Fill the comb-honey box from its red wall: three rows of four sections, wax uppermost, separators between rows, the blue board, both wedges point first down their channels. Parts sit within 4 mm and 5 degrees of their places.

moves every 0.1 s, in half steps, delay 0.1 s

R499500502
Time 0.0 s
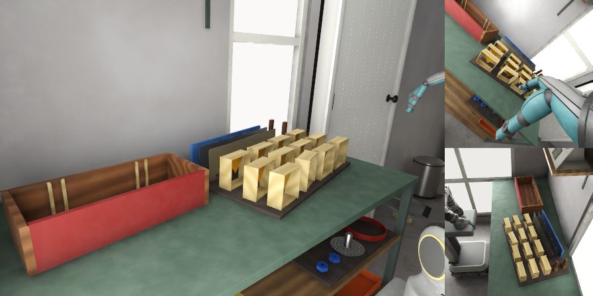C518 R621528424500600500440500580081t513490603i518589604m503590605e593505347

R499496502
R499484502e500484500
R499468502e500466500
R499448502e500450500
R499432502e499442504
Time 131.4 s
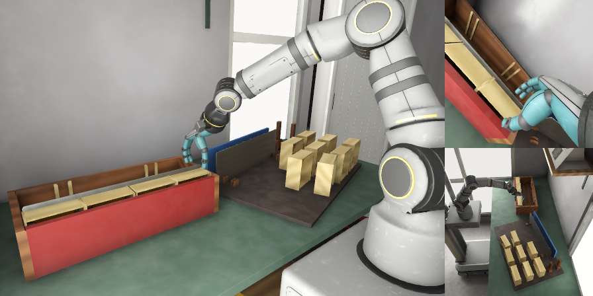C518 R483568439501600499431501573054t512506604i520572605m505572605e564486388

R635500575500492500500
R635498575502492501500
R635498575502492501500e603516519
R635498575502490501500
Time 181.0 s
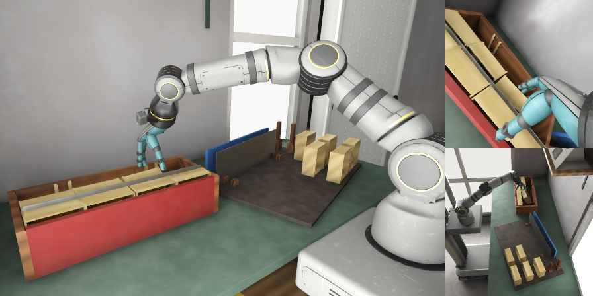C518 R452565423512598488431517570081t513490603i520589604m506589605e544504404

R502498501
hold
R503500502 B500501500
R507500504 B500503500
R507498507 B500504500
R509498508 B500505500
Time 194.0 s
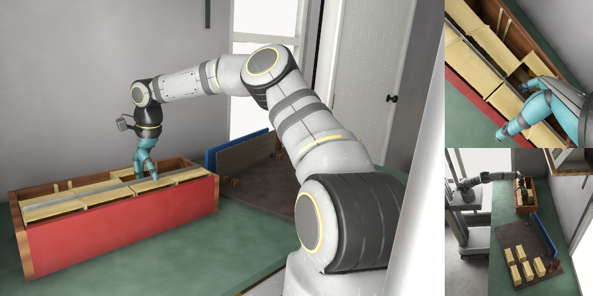C518 R450577418531586460447551568081t513490603i520589604m506589606e515509377

R511518483498500499500
R513510485
hold
hold
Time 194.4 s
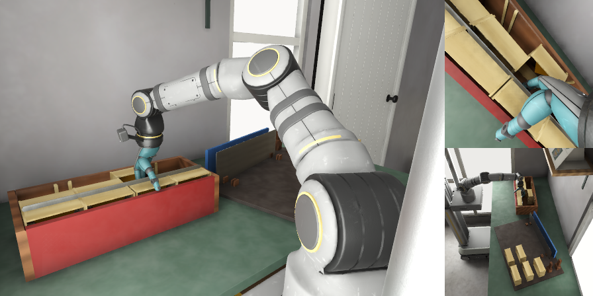C518 R451580416532586459447552568081t513490603i520589604m506589606e516508377

hold
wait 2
R502500497
R503500495
hold
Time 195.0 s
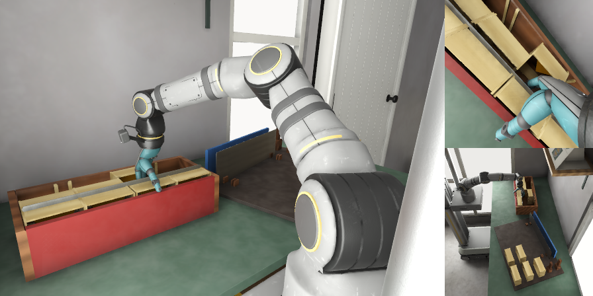C518 R452580416532586459447551568081t513490603i520590604m506590605e517507377

Ri500498501
hold
Rm500497500
hold
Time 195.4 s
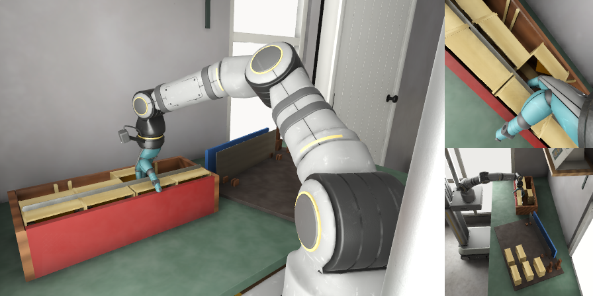C518 R452580415532586460447551568081t513490603i520590604m506591605e517507377

hold
R491492513t500510501i500499500m500499500
R481482528t500516501
R477466530502500501500t500507502i500498501m500497501
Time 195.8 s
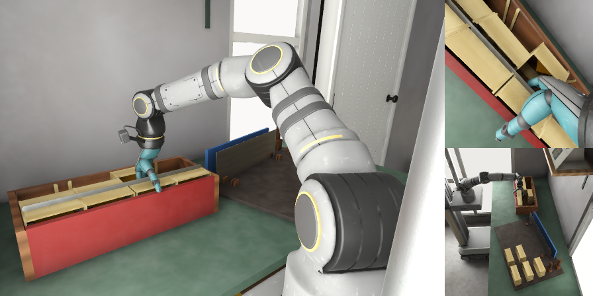C518 R452580415532586459447552568081t513492603i520589604m505590605e517507377

R480452525503500502500t500508501i500494502m500492501
R486434517507500504500t500503500i500494501m500497500e497492493
R490420515509500508500t500501499i500490500m500494499
R490426515510500510500t500501499i500490499m500491499
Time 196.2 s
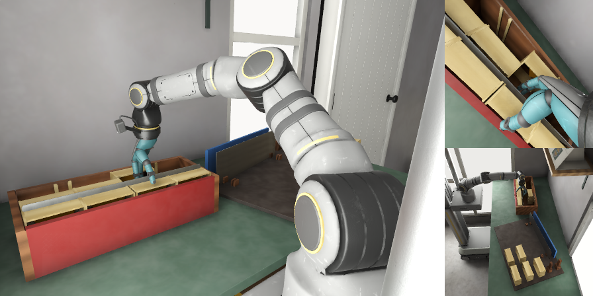C518 R449574419531586460447550568068t513504605i520584606m505584606e514509377

R488440521514500512500t500502500i500501500m500498500
R480466530519500515500t500509500i500500501m500497501
R472490541527498521500t500502500i500496500m500495500
R461506554533498527500i500497500m500495500
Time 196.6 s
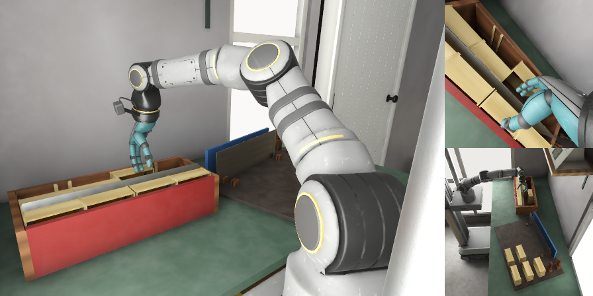C518 R447565422526590466444543571061t513506605i520579606m505580605e515506375

R456518562538496530500i500498499m500495500
R453522565539496531500t500499500i500502500m500499500
R455524563539496531500t500505500i500499500m500498500
R460520555534496528500t500499500i500497500m500499500
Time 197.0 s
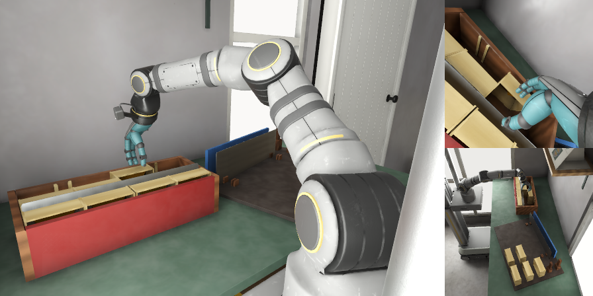C518 R440567431513598483439522576055t513507604i520575605m505574605e515506375

R468516544528496523500
R478510529519498515500
hold
hold
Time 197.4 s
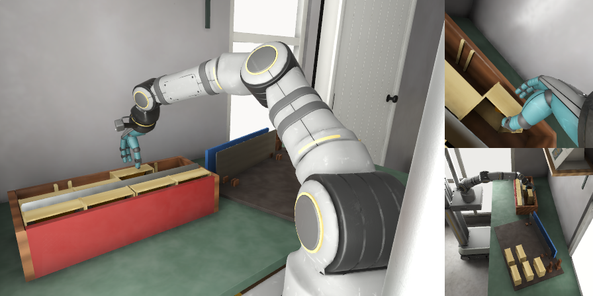C518 R434570439501600499436502577054t513506604i520573605m505573605e515507376

hold
hold
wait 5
R500514500500502500500
R499526502
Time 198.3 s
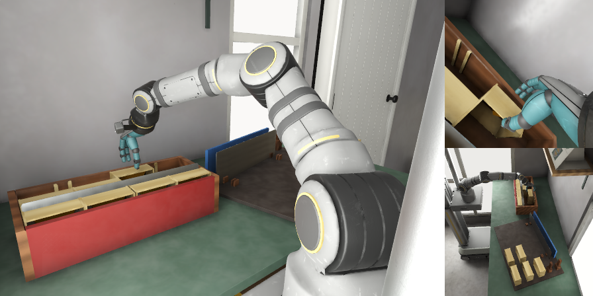C518 R434570440499600501436499577054t513506604i520573605m505573605e515507376

R500536500e497514508
R500534500500502500500
R502524501
hold
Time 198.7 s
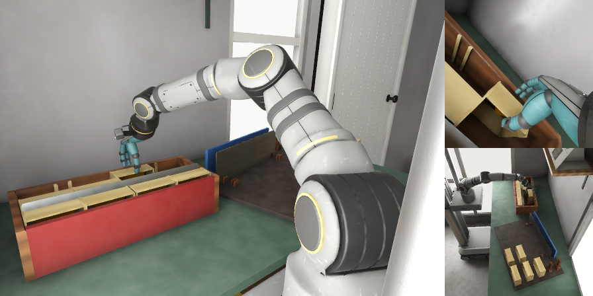C518 R433574440499600501437499577054t513506604i520573605m505573605e514508377

hold
hold
R500500500
hold
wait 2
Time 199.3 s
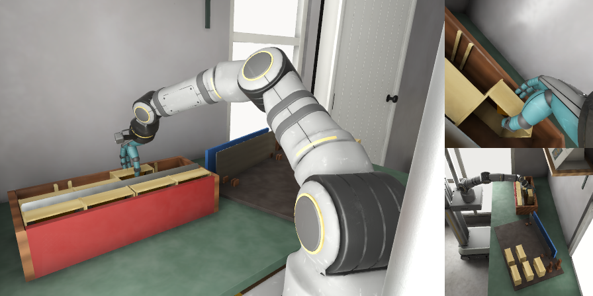C518 R433576440499600501437499578054t513506604i520573605m505573605e514509377

Rt500505500i500495500m500495500
hold
Rt500505500m500495500
Rt500505500i500495500m500495500
Rt500504500i500495500m500495500
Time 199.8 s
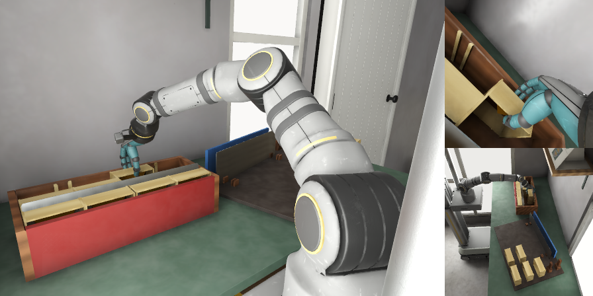C518 R433576440499600501437499578044t513511604i520568605m505568605e514509377

Rt500504500
Ri500499500m500499500
Rt500507499i500498499m500498499
hold
Rt500507499i500496499m500496499
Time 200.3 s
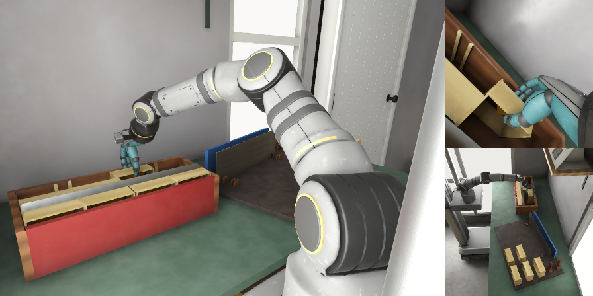C518 R433576440499600501437499578039t513513605i520565605m505565605e514509377

Ri500496500
hold
R502496501
R503492499500502500500
R504486498500504500500
R503480495
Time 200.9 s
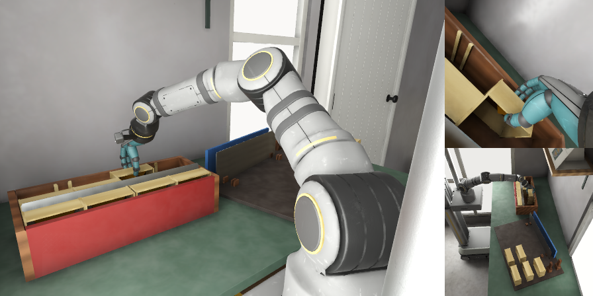C518 R434576440499600501437499578038t513514604i520564605m505564605e514509377

R503480495
hold
hold
R503496499
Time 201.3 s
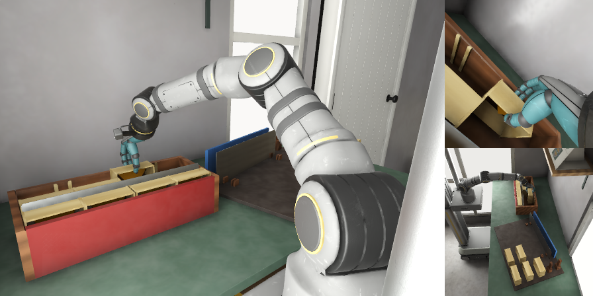C518 R434573440499600501438499579038t513514604i520564605m505564605e514507376

hold
hold
R500498500
hold
R500498500
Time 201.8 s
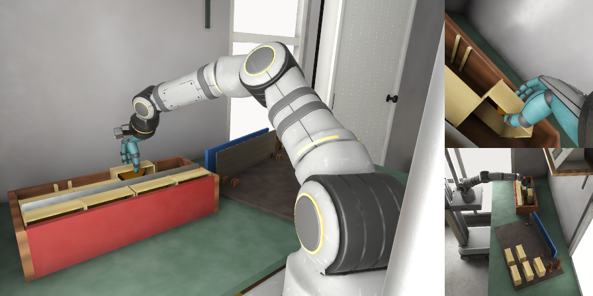C518 R434573439499600501438499579038t513514604i520564605m505564605e515507376

R504498498499500502500
R506498494
R507498493t501507499
R508498491499500502500
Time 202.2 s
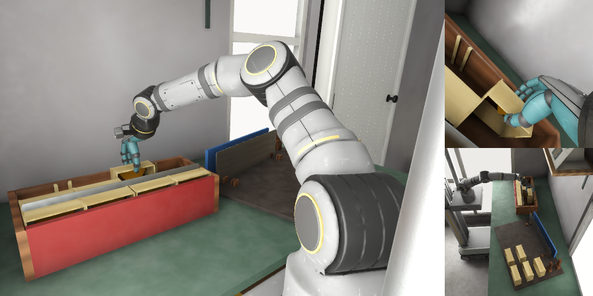C518 R435573439499600501438499579038t513514604i520564605m505564605e515507376

R508500491
R508500491499500502500
R507498493
hold
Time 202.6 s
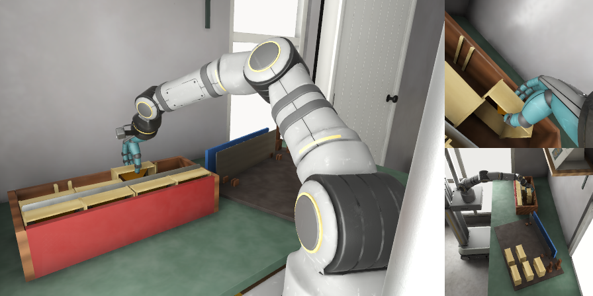C518 R436573438498600500438499579038t513514604i520564605m505564605e516505375

hold
hold
R500500500
hold
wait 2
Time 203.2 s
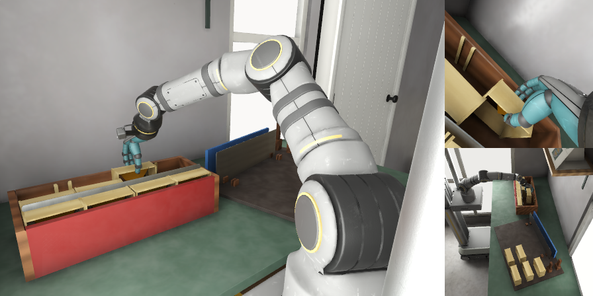C518 R436573437498600500438499579038t513514604i520564605m505564605e517504375

hold
R504500498500498500500
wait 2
R494498506
R483498515
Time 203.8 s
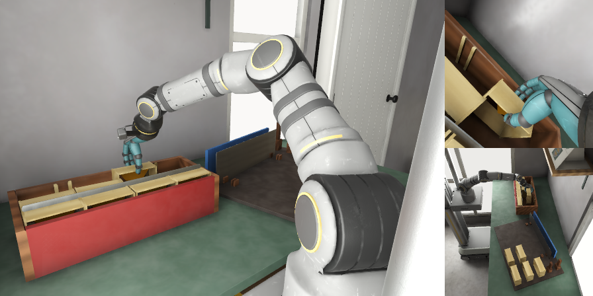C518 R436573437498600500438499578038t513514604i520564605m505564605e517504375

R471498511
R461498500
R451500479
R443498464
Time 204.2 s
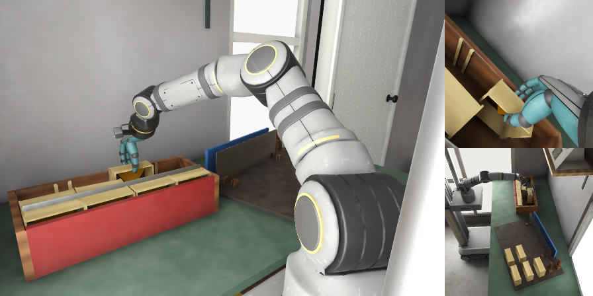C518 R433573438498600500438499578038t513514604i520564605m505564605e515507376

R436498452
R434498448
R432498447e458506486
R435500449
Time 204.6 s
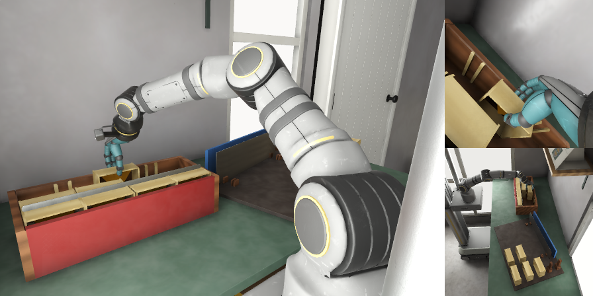C518 R424573432498600500438499578038t513514604i520564605m505564605e508507374

R448498455
R464500464
hold
R492498487
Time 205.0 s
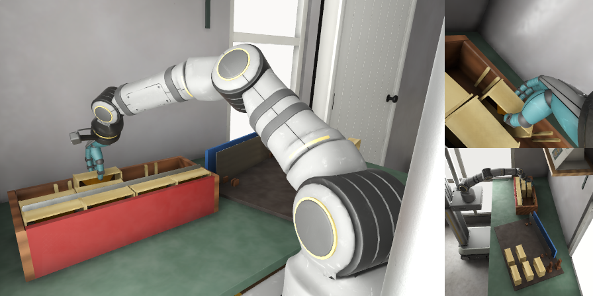C518 R415573425498600500438499578038t513514604i520564605m505564605e503508372

hold
hold
hold
hold
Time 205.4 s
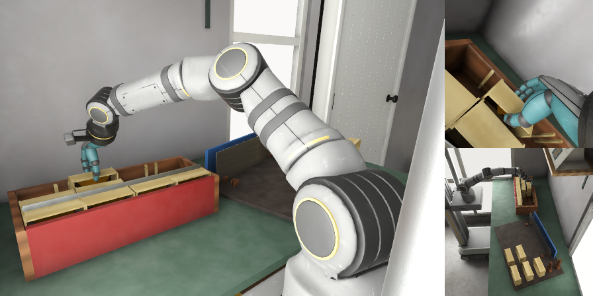C518 R414573423498600500438499578038t513514604i520564605m505564605e502508371

R503500502
hold
R506500499
R505498496
R507498493
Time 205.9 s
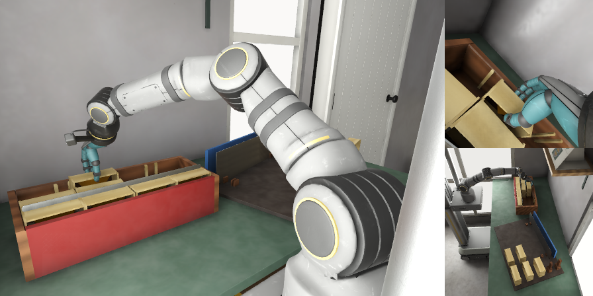C518 R414573423498600500438499578038t513514604i520564605m505564605e503507371

R507498490
R507498490
R504498491
R496498499
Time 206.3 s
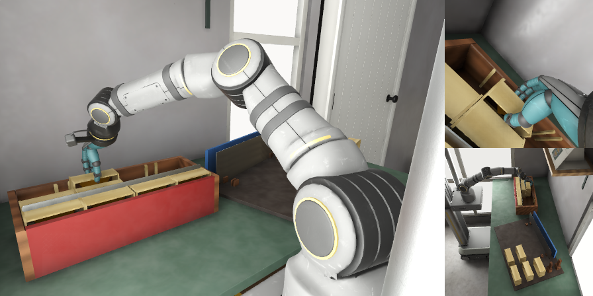C518 R415573422498600500438498578038t513514604i520564605m505564605e503506371

R485500504
R471500497
R461500483
R449498468
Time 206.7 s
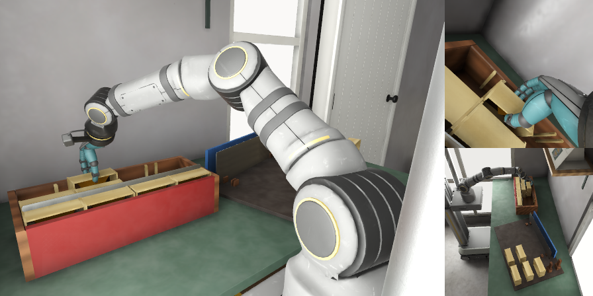C518 R413573422498600500438499578039t512513604i520564605m505565605e502507371

R441500455
R438498453t502505500i499496500m500496500
R435498449t501501500m500498500
R435498449
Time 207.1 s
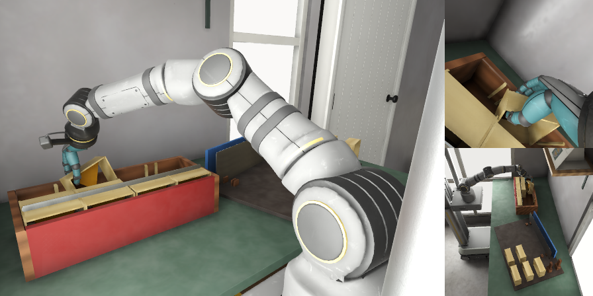C518 R404573416498600500438499578028t513520604i520561605m505560605e496510368

R437498447t503500501m500499500
R444500450
R459502460t507498501
R476504472i501499500
